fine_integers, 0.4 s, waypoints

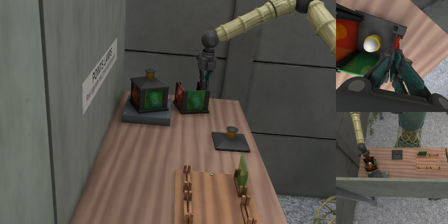R 740 -478 978, 0 0 -100, -92 -40 0, 3. Base. Camera 718 1209 1572, 10 -90 -41, -99 -15 8
73952,-47848,97774,26267,-17199,-10,349,0,0,0

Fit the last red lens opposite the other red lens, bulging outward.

73952,-47848,97574,26215,-17331,16,2845,49,1,-5
